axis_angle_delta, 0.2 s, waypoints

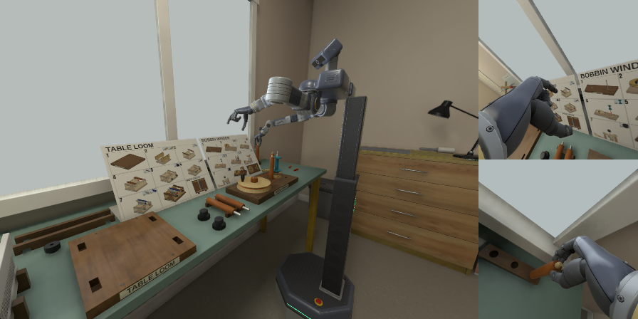R 697 -306 201, 0 0 -100, 100 -8 0, 19, tips 15 29 124, 24 63 125, 6 63 125, -10 41 57, -22 41 52. L 462 339 412, 39 13 -91, -76 -51 -40, 57, tips 15 2 124, 15 -96 125, 6 -44 74, -10 -40 66, -22 -39 60. Base. Camera -215 1183 438, 60 -77 -21, -79 -61 0

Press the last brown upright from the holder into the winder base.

right position: -1.2 0.8 3.9; rotation: 0.30 -0.66 0.69 0.7; gripper: 0.4; thumb: 0.2 1.9 -0.7; index: -0.2 -1.1 -0.3; middle: 0.0 -1.0 -0.4; ring: -0.1 0.0 0.0; little: 0.0 0.1 -0.1
left position: -0.1 0.0 0.0; rotation: -0.84 0.32 -0.43 0.6; gripper: 5.7; thumb: 0.0 0.0 0.1; index: 0.0 0.0 0.0; middle: 0.0 0.0 -0.1; ring: 0.0 0.0 0.0; little: 0.0 0.0 0.0
base: 0.0 0.0 0.0
